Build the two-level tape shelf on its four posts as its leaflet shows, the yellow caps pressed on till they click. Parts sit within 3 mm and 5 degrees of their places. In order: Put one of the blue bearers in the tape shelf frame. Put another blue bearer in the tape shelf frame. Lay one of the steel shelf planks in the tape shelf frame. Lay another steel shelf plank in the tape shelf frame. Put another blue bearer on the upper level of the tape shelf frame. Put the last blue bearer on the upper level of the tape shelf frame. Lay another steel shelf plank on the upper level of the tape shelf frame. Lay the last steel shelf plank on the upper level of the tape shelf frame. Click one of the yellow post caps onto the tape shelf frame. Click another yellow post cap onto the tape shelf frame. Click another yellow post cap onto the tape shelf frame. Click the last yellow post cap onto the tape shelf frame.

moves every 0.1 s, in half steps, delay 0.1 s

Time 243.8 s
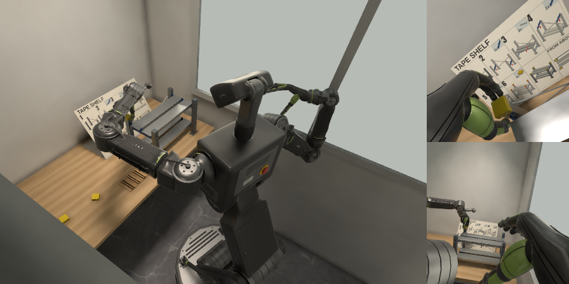C543 R581654481424564488442442557096t515488623i521606624m504606625r487607622l472604602e634713467 L409705503503600501586498449040t515481624i523426625m506426626r490460566l479460560e422657412

L498472496
L493460489m500497500
L486460479500502500500
L467486457500504500500
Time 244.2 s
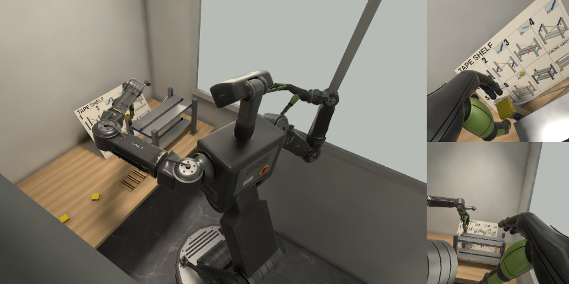C543 R581655481424564488442442557096t515488623i521606624m504606625r487607622l472604602e634713467 L408700502503600501586498449046t515484624i523422625m506422625r490460566l479460560e422654411

L449514436500506502500
L442534423500506502500e474514426
L444540420500506500500
L450542418500506500500
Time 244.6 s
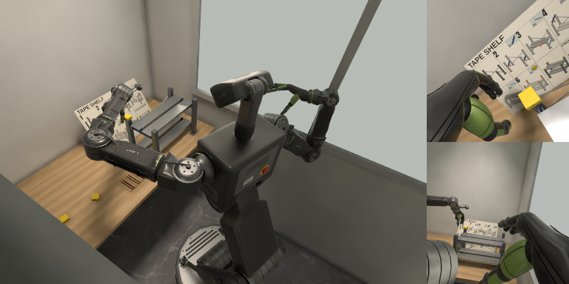C543 R581655481424564488442442557096t515488623i521606624m504606625r487607622l472604602e634713467 L398702490501600501584499445047t515484624i523422625m506422625r490460566l479460560e417656398

L452544418500506500500
L454546418500506500500
L454546416500506502500
L456546416500506502500e500510426
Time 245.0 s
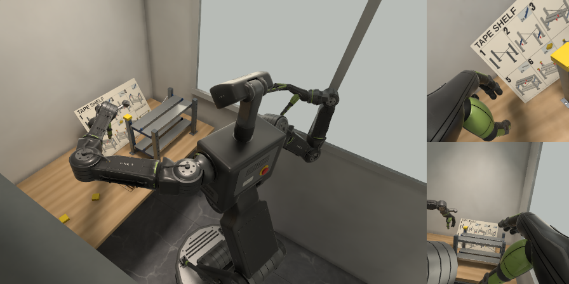C543 R581654481424564488442442557096t515488623i521606624m504606625r487607622l472604602e635713467 L387712472501600501581499441047t515484624i523422625m506422625r490460566l479460560e414661381

L456546418498506500500e505510434
L458546419e509516432
L458548419500502500500e511514437
L458548417
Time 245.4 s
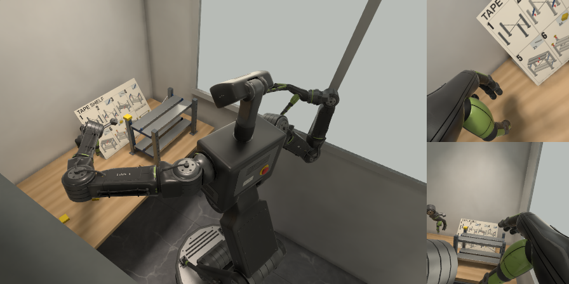C543 R581654481424564488442442557096t515488623i521606624m504606625r487607622l472604602e634713466 L377723454501600500579499438047t515484624i523422625m506422625r490460566l479460560e414665365

L460548417500502500500
L462546417
L464546415500502500500
L468546413
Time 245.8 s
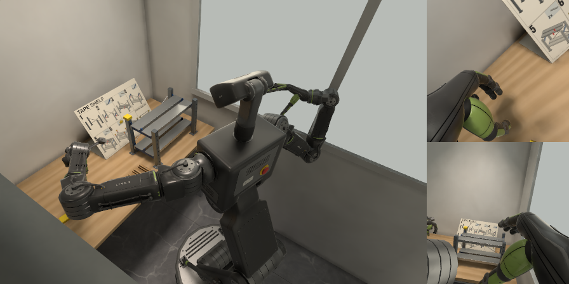C543 R581654481424564488442442557096t515488623i521606624m504606625r487607622l472604602e634713466 L368734436500600500578500437047t515484624i523422625m506422625r490460566l479460560e417667353

L471546410
L475544408
L479542408500502500500
L479540406
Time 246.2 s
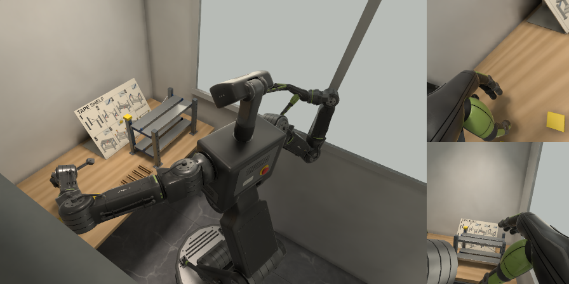C543 R581654481424564488442442557096t515488623i521606624m504606625r487607622l472604602e634713466 L361744416500600500577500437047t515484624i523422625m506422625r490460566l479460560e421668343

L481540410
L486544425
L490546445
L494540471
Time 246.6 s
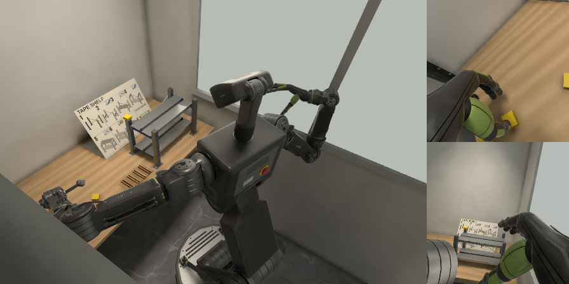C543 R581654481424564488442442557096t515488623i521606624m504606625r487607622l472604602e634713466 L357755395500600501577500436047t515484624i523422625m506422625r490460566l479460560e424670337

L499530492
L502514502
hold
L500498502
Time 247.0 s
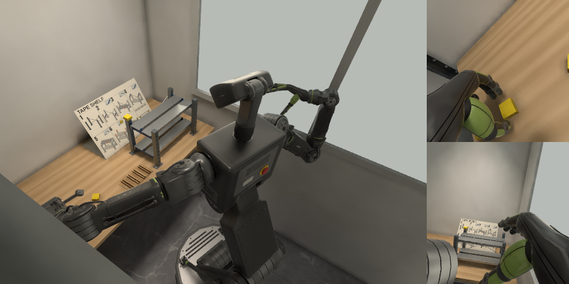C543 R581654481424564488442442557096t515488623i521606624m504606625r487607622l472604602e634713466 L356761393500600501577500436047t515484624i523422625m506422625r490460566l479460560e424671338

hold
hold
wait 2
L502498504
L502498506
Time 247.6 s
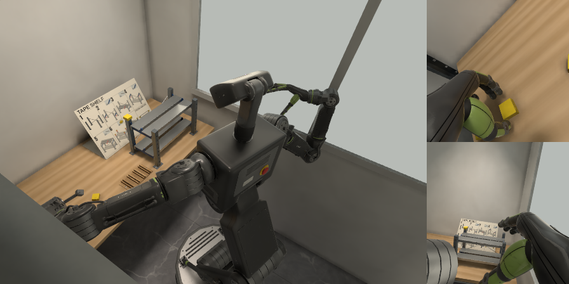C543 R581654481424564488442442557096t515488623i521606624m504606625r487607622l472604602e634713466 L356761393500600501577500436047t515484624i523422625m506422625r490460566l479460560e424671339

hold
hold
hold
L502502500
L504506500500500502500
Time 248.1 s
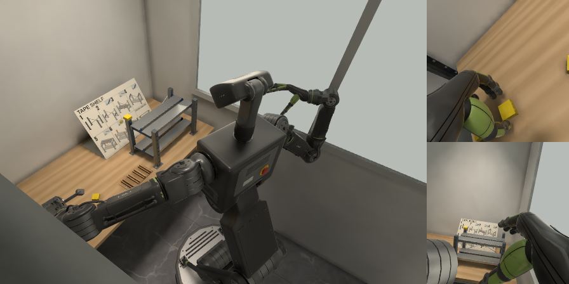C543 R581654481424564488442442557096t515488623i521606624m504606625r487607622l472604602e634713466 L356761394500600500577500436047t515484624i523422625m506422625r490460566l479460560e424671339

L504510500
L504510500502498500500
L502510500
L500510502
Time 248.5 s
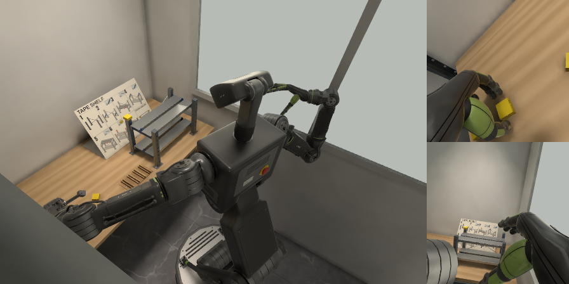C543 R581654481424564488442442557096t515488623i521606624m504606625r487607622l472604602e634713466 L357763394500600501577501436047t515484624i523422625m506422625r490460566l479460560e424672339

L500508502
L500508500
L500508500
L500506500
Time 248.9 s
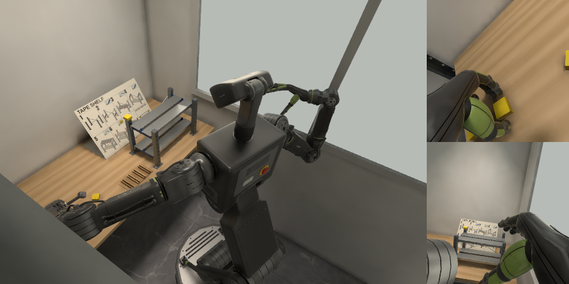C543 R581654481424564488442442557096t515488623i521606624m504606625r487607622l472604602e634713466 L357766394500600501577501437047t515484624i523422625m506422625r490460566l479460560e423673340

hold
hold
Lt500497500i500502500m500503500
Lt500488500i500512500m500512500
Lm500512500
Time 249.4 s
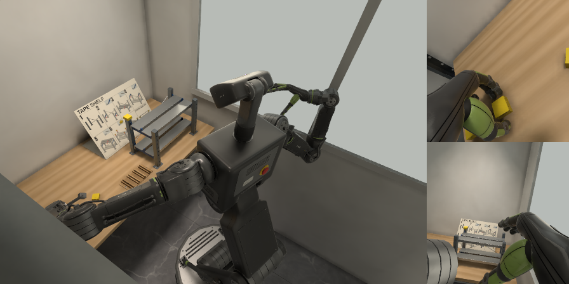C543 R581654481424564488442442557096t515488623i521606624m504606625r487607622l472604602e634713466 L357766394500600501577501437046t515484624i523422625m506423625r490460566l479460560e423673341

Lt500493500i500508500m500504500
Lt501490498i500504499m500505498r500500499l500500499
Lt503474492i499511497m499512495r500500497l500500497
Lt505462483i498518493m499519491
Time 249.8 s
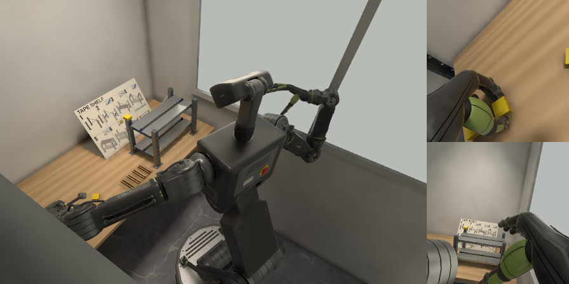C543 R581654481424564488442442557096t515488623i521606624m504606625r487607622l472604602e634713466 L357766394500600501577501437028t515475624i524432626m506431625r490460566l479460559e423673341

L502492502i498519493r500500497
L502484502t505462483i497521493m499521491r500500497l501499498
L500472502t504463483l501499498
L500462500r500500497l501499498
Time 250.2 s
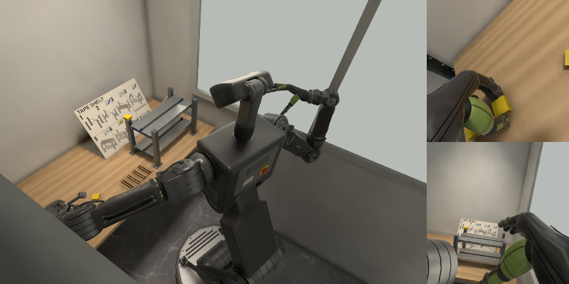C543 R581654481424564488442442557096t515488623i521606624m504606625r487607622l472604602e634713466 L357765394500600501577501437025t515472624i524432625m506432625r490460562l479460556e423673340

L500464500t504465485i498519494m500518493r500500497l500500498
L500474500t503469488i499517495m501516494l500500498
L502486502t502471489i499516495m501515494r500499497l500500498
Lt502474491i499514496m500514495l500499498
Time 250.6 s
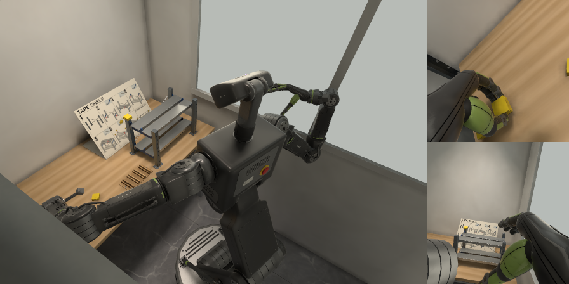C543 R581654481424564488442442557096t515488623i521606624m504606625r487607622l472604602e634713466 L357758394500600501577501437025t515472624i523432625m506433625r490460559l479459553e425670337

Lt502476492i498513496m499513495
Lt502478493i499512497r499499499l500499499
Lt502479493i499511497m499512496r499498499
L504492504498502500500t502477493i499512497l500500499
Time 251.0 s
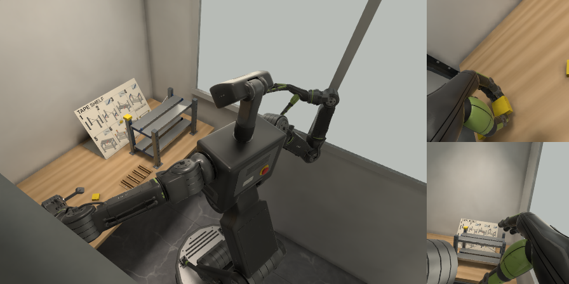C543 R581654481424564488442442557096t515488623i521606624m504606625r487607622l472604602e634713466 L357758394500600501577501437025t515473624i523432625m506433625r490459557l478458552e425670337

L509484511498506500500t502475491i498513496m499513495
L524472530500514500500t502473490i498514496m499514494
L541464547500522500500
L553458562500528500500t503470488i498515495m500516493
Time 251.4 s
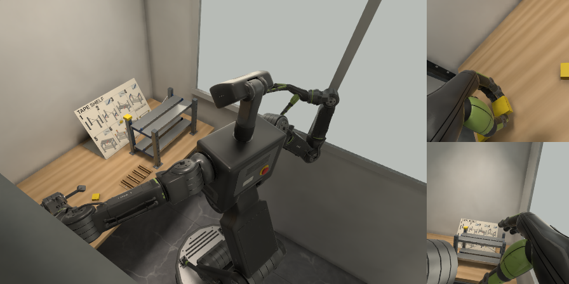C543 R581654481424564488442442557096t515488623i521606624m504606625r487607622l472604602e634713466 L359755397500600501574501433025t515473624i524433625m506433625r490457556l478458551e425669336

L561454571500532500500t503468488i498516495
L563452573500534498500
L561450573500534498500t503469488
L561450573500534498500t503471489i498515495m499515494e489492513
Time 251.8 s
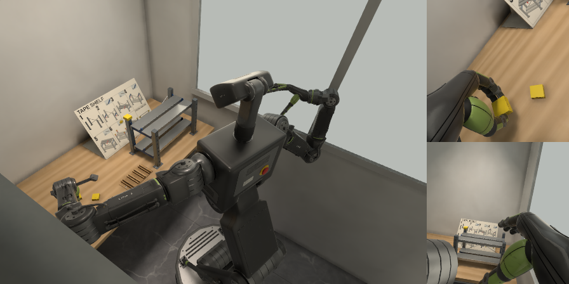C543 R581654481424564488442442557096t515488623i521606624m504606625r487607622l472604602e634713466 L372745411500600501556501417025t514473624i524433625m507433625r490457556l478458551e426667335

L559448573500534498500t503473490i498513496m499514495e487490519
L559448573500534498500t503474491
L563448571498534498500m499513495
L565448567498532498500i499512496
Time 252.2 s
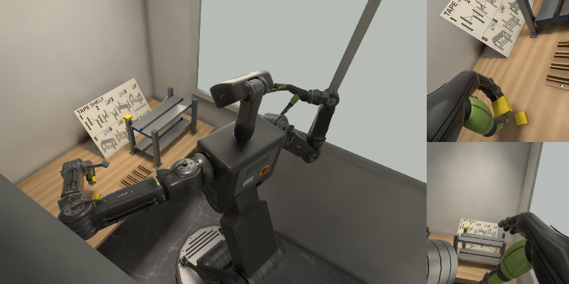C543 R581654481424564488442442557096t515488623i521606624m504606625r487607622l472604602e634713466 L385734427500600501532500405025t514473624i523433625m507433625r490457556l478458551e424666338

L565446565500532498500t503475491
L567448563500532500500
L567448563500530500500t503474491i499513497e481488541
L570448561500530498500t503471489i498514496m499515494e480484547
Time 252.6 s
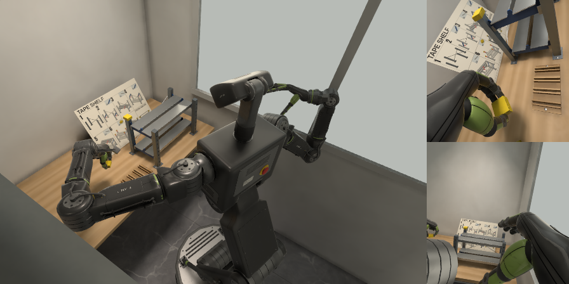C543 R581654481424564488442442557096t515488623i521606624m504606625r487607622l472604602e634713466 L402721443500600499505499400025t515473624i524433625m506433625r490457556l478458551e419664348

L570446559500530498500
L572446560500528498500t503472490
L570448559500528498500m500514494
L572452562500530498500
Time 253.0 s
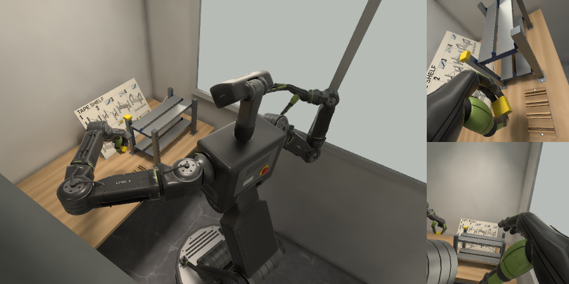C543 R581654481424564488442442557096t515488623i521606624m504606625r487607622l472604602e634713467 L416711454501600499485499401025t515473624i523432625m505433625r490457556l478458551e416662357

L572454562500530500500
L571456564500528500500e494478582
Re500500500 L573462566500528498500e498478584
L570476561500526498500e502486582
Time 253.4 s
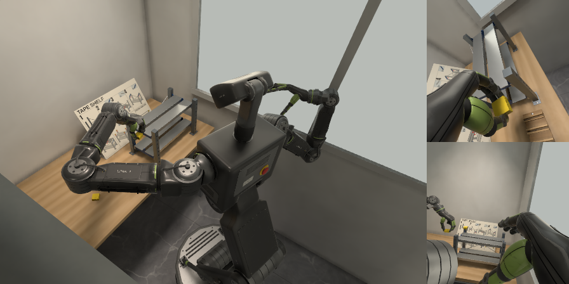C543 R581655481424564488442442557096t515488623i521606624m504606625r487607622l472604602e635713467 L434700470501600498461499408025t515473624i523433625m506433625r490457556l478458551e414657378

L562490559500522500500
L541510539500514500500
L517520515t502473490m500514495
L502516498502502498500
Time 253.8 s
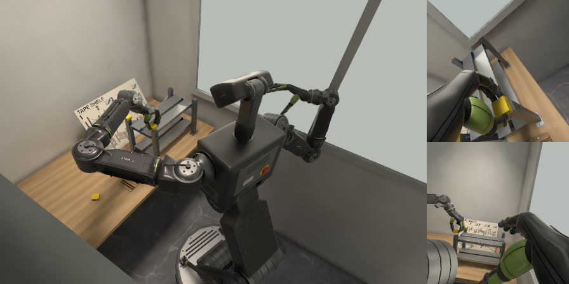C543 R582655481424564488442442557096t515488623i521606624m504606625r487607622l472604602e634713467 L445698481501600497448498414025t515473624i523433625m506433625r490457556l478458551e415657389

L498506494
hold
hold
hold
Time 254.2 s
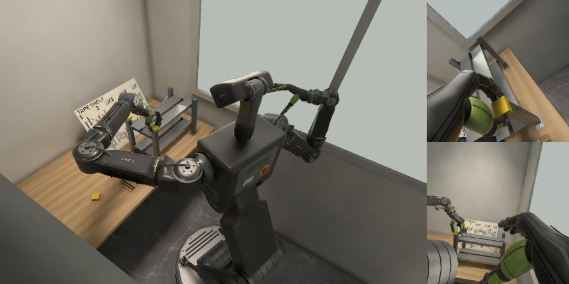C543 R581654481424564488442442557096t515488623i521606624m504606625r487607622l472604602e634713467 L446701481502600498448499415025t514473624i523433625m507433625r490457556l478458551e414658389

hold
Lt502474491i499513496
L498498494m499514495
hold
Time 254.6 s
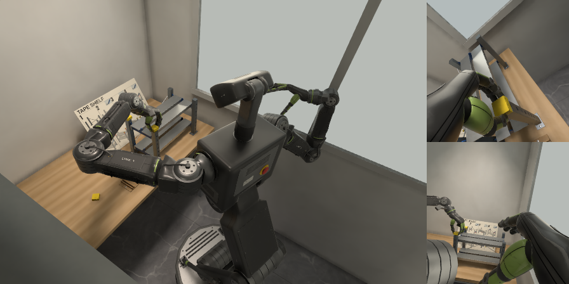C543 R582654481424564488442442557096t515488623i521606624m504606625r487607622l472604602e634713467 L446701481502600498448499415025t514473624i523433625m507433625r490457556l478458551e414658389

hold
Lt503475491
hold
L500500498
L500504498502496500500
L502508496504494500500
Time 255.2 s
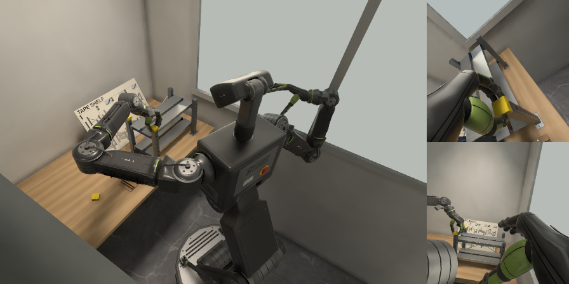C543 R581654481424564488442442557096t515488623i521606624m504606625r487607622l472604602e634713467 L446701480502600498448499415025t514473624i524433625m507433626r490457556l478458551e414658389

L502508496
L500510498
L500510498
L500510498
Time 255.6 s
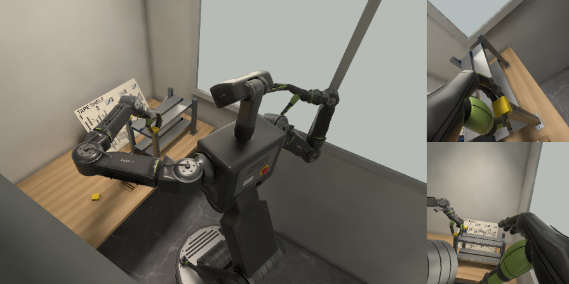C543 R581654481424564488442442557096t515488623i521606624m504606625r487607622l472604602e634713467 L446703480502600500450501413025t514473624i524433625m507433626r490457556l478458551e414659388

L498510498
L498510498
L500510498
L500514498
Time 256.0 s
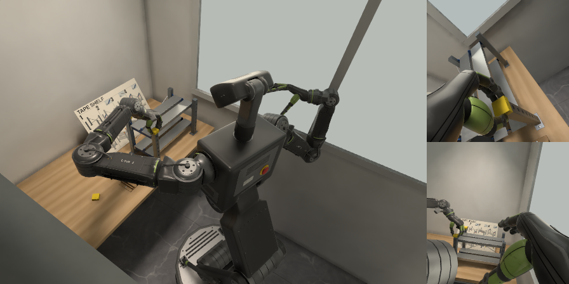C543 R582654481424564488442442557096t515488623i521606624m504606625r487607622l472604602e634713467 L446705480502600500450501413025t514473624i524433625m507433625r490457556l478458551e414661387

L500518498t504472490
L498522498t504470489i498514496m499515494
L498524498t505467487i498515496m499516494
L498500500500500500500t504466486i498516495m499517493
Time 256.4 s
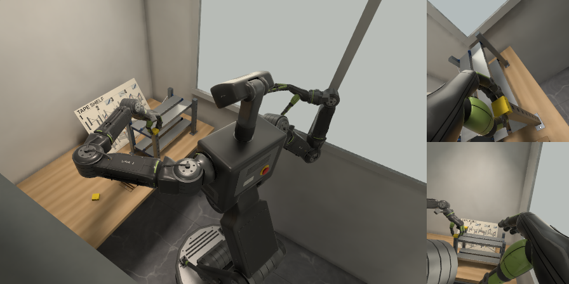C543 R582654481424564488442441557096t515488623i521606624m504606625r487607622l472604602e634713467 L446706480502600501450502413025t514473624i524434625m507433625r490457556l478458551e414661387

L498500500498500500500
hold
hold
hold
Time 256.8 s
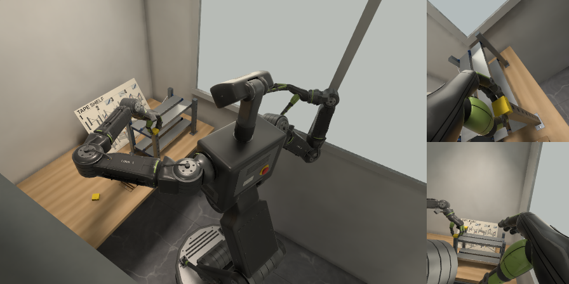C543 R582654481424564488442442557096t515488623i521606624m504606625r487607622l472604602e634713467 L446705480502600501450501413025t514473624i524433625m507433625r490457556l478458551e414661387

hold
L498502498t504469488i498515495m499515493
L498498498t504471490i498513496m499514494
L498494498t503473491m499514495
L500492498t503474491i498512496m499513495
L500488498t503475492i498512497
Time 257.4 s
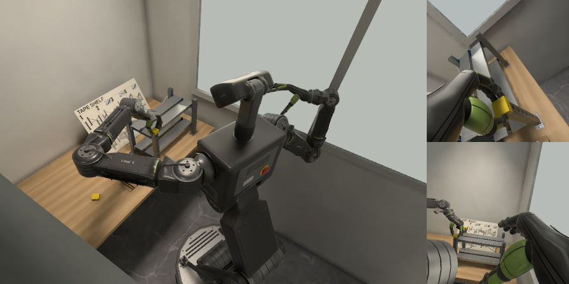C543 R582654481424564488442442557096t515488623i521606624m504606625r487607622l472604602e634713467 L446705480502600500450501413025t515473624i524433625m506433625r490457556l478458551e414661387

Lt503476492i498511497
L500498498
hold
hold
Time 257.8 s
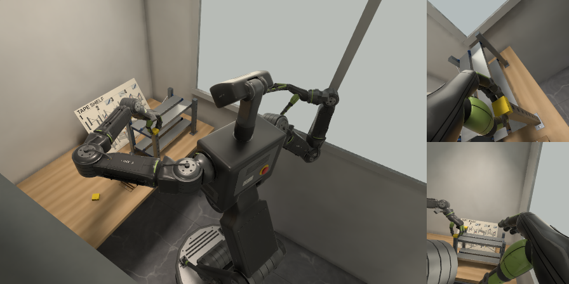C543 R581654481424564488442442557096t515488623i521606624m504606625r487607622l472604602e634713467 L446705480502600500450501413025t515473624i524433625m506433625r490457556l478458551e414661387

L498498498
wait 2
Lt502484496i499508498m500508497
Lt500496499i500502499m500502499
Lt500502500i500498500m500499500
Lt500503500i500496500m500497500
Lt500507500i500494500m500494500r500500501l500500501
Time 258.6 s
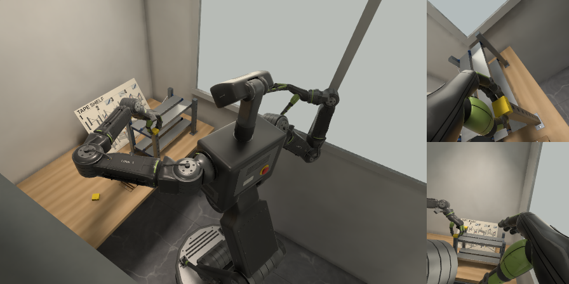C543 R582654481424564488442442557096t515488623i521606624m504606625r487607622l472604602e634713467 L446705480502600500450501413029t514475624i524431625m506431625r490457556l478458551e414661387

Lt500507500i500494500m500493500r500500503l500501504
L500498498t500504500i500497500m500496500r500501503l500501503
Lr500502507l501502505
Lr500501504l500500503
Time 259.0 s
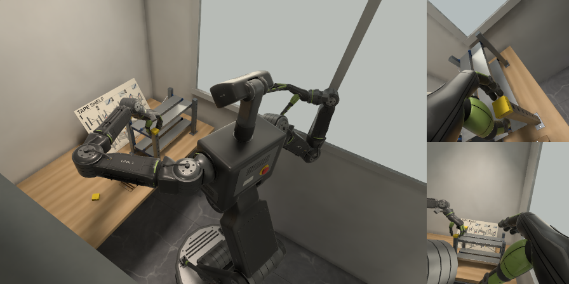C543 R581654481424564488442442557096t515488623i521606624m504606625r487607622l472604602e634713467 L446705480501600500450501413041t514481624i524425625m506425625r490459560l478460555e414661387

Lr500500504l500500503
Lt501500500r500500502l500500502
Lr500500502
Lr500500502l501500501
Lr500500502l501500501
hold
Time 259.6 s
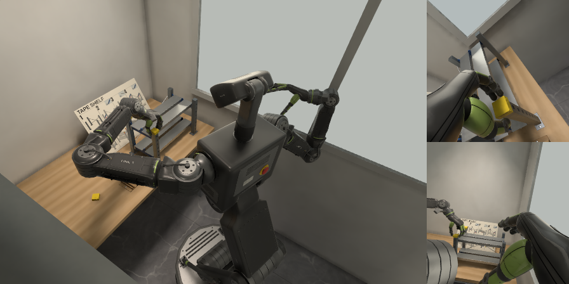C543 R581654481424564488442442557096t515488623i521606624m504606625r487607622l472604602e634713467 L446705480501600500450501413041t515481624i524426625m506425625r490459565l478460558e414661387

L500494498t500503500i500497500m500497500r500501501
L500484498l500501501
L498472498500498500500i500497500
L492460495500494500500
L483458489500488500500
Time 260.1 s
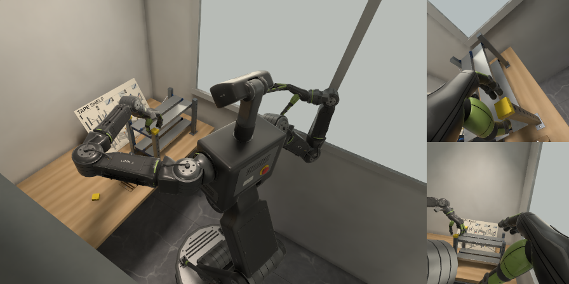C543 R581654481424564488442442557096t515488623i521606624m504606625r487607622l472604602e634713467 L446702480501600500450501413046t515484624i524423625m507422625r490460566l478461560e414660387

L471470480500478500500
L462486473500470500500
L456498471500466500500
L454502470500464500500
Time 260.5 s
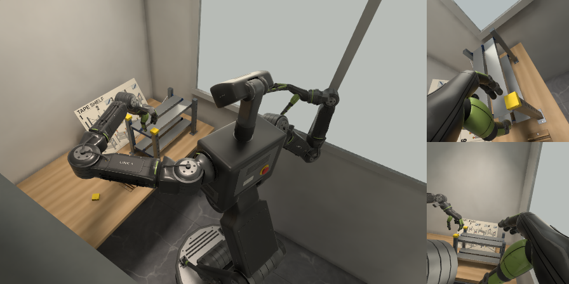C543 R582654481424564488442442557096t515488623i521606624m504606625r487607622l472604602e634713467 L439696476501600500468501405047t515484624i524422625m507422625r490460566l478461560e414657379

L456504471500464500500e501490456
L456506471500464500500
L452508468500464500500
L450510466500464500500
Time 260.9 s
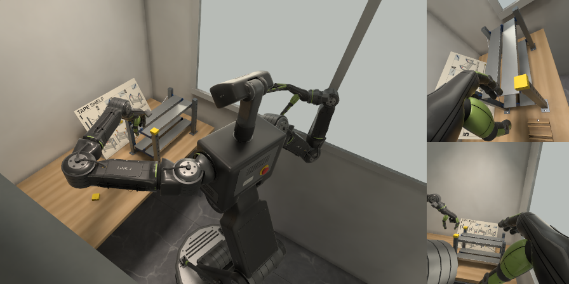C543 R581654481424564488442442557096t515488623i521606624m504606625r487607622l472604602e634713467 L429697470502600501495501400047t515484624i524422625m507422625r490460566l478461560e414656369

L449512464498464500500
L447516462498464500500
L445520460500464500500
L441524457500464502500
